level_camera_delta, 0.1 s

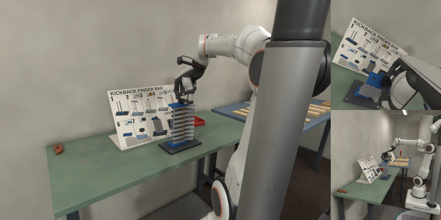R 87 230 836, -1 100 0, -40 0 92, 18, tips 24 39 154, 24 94 155, 9 63 90, -14 59 80, -31 59 73. Base. Camera 451, 1 30 95, 100 -2 0

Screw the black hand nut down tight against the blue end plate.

R500499499500524500485t502518494i503484493m500501499r500501499l500500499 B500500500
